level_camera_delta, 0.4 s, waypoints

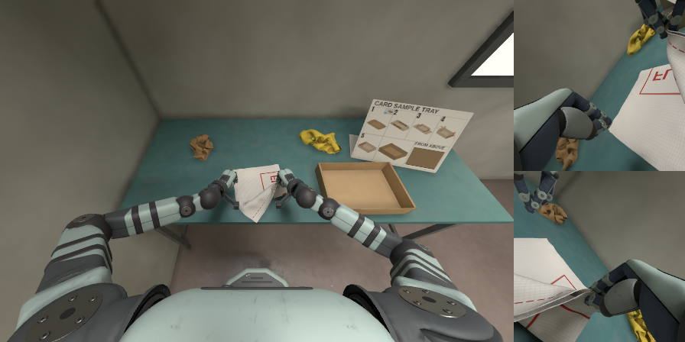R 96 636 393, -15 93 34, -27 -37 89, 0, tips 13 30 104, 18 41 105, 3 41 106, -11 38 102. L -93 641 392, 15 93 34, -27 37 -89, 0, tips 11 -40 102, 17 -41 105, 4 -41 105, -11 -42 102. Base. Head 0 55. Camera 1547, 0 82 57, 100 0 0

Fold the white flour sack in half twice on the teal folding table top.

R500501501500500500500t506542473i495473483m503484490r500500500 L500501502500500500500t501502500i501501500m499500500r500500500 B500500500
